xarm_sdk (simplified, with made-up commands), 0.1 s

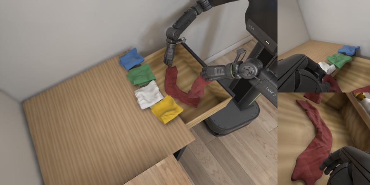R 432 -288 733, -9 -11 -99, 61 78 -14, 34, tips 12 16 105, 18 62 105, 3 62 105, -10 63 102, -23 64 92. L 440 50 1044, -6 -47 -88, -93 34 -12, 0, tips 13 -39 102, 17 -51 105, 3 -48 105, -10 -45 102, -23 -46 92. Base. Camera 873 429 1802, -11 -48 -87, -92 38 -9
right.set_servo_cartesian([432.0, -287.8, 732.8, -172.0, 0.1, 141.9])
right.set_gripper_position(358)
right.move_thumb(12.3, 15.9, 104.7)
right.move_index(18.0, 62.5, 105.5)
right.move_middle(3.2, 62.4, 105.4)
right.move_ring(-10.4, 62.9, 102.4)
right.move_little(-23.4, 64.4, 91.8)
left.set_servo_cartesian([440.5, 49.6, 1043.6, -172.4, -27.3, -113.4])
left.set_gripper_position(0)
left.move_thumb(13.5, -38.7, 101.7)
left.move_index(17.4, -51.4, 105.4)
left.move_middle(2.7, -47.6, 104.6)
left.move_ring(-10.4, -44.6, 102.3)
left.move_little(-23.5, -45.9, 92.0)
base.move(0.0, 0.0, 0.0)

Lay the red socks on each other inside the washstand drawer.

right.set_servo_cartesian([432.1, -287.9, 732.7, -172.0, 0.1, 141.9])
right.set_gripper_position(360)
right.move_thumb(12.4, 16.0, 104.7)
right.move_index(17.9, 62.0, 105.4)
right.move_middle(3.2, 61.9, 105.4)
right.move_ring(-10.4, 62.5, 102.4)
right.move_little(-23.3, 63.7, 91.8)
left.set_servo_cartesian([441.8, 49.7, 1043.8, -172.2, -32.5, -105.8])
left.move_thumb(14.9, -51.4, 95.8)
left.move_index(16.7, -40.2, 101.1)
left.move_middle(3.3, -43.8, 102.6)
left.move_ring(-10.4, -44.5, 102.3)
left.move_little(-23.4, -45.8, 92.0)
